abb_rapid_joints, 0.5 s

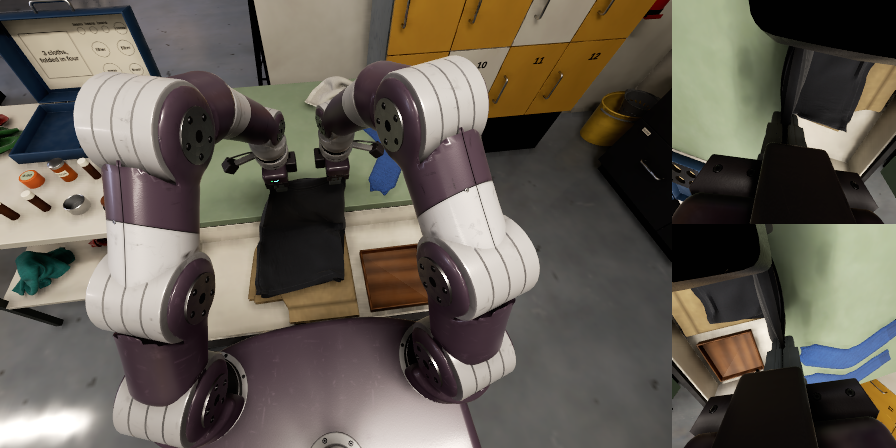R joints -16 23 18 93 -6 34 -69, 504 -77 288, 21 -1 -98, 98 -1 21, 5. L joints -19 34 -3 105 -7 32 -66, 502 56 289, 21 -1 -98, -98 0 -21, 10. Torso joints 678. Base. Head -8 58. Camera 12 -10 867, 52 -7 -85, -14 -99 0
T_ROB_R: MoveAbsJ [-16.0,23.3,17.9,93.0,-6.5,34.4,-68.6], vmax, fine, tool0;
T_ROB_R: g_MoveTo 5.3;
T_ROB_L: MoveAbsJ [-18.5,33.7,-2.5,104.9,-6.9,32.2,-66.2], vmax, fine, tool0;
T_ROB_L: g_MoveTo 10.3;
Set_torso [678.3];
Set_base [0.0,0.0,0.0];
Set_head [-8.1,58.0];

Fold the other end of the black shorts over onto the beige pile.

T_ROB_R: MoveAbsJ [-16.4,23.2,19.6,95.4,-4.6,33.9,-69.6], vmax, fine, tool0;
T_ROB_R: g_MoveTo 4.6;
T_ROB_L: MoveAbsJ [-18.8,33.9,-0.8,107.1,-4.8,31.6,-67.4], vmax, fine, tool0;
T_ROB_L: g_MoveTo 6.0;
Set_base [-0.3,0.0,0.0];
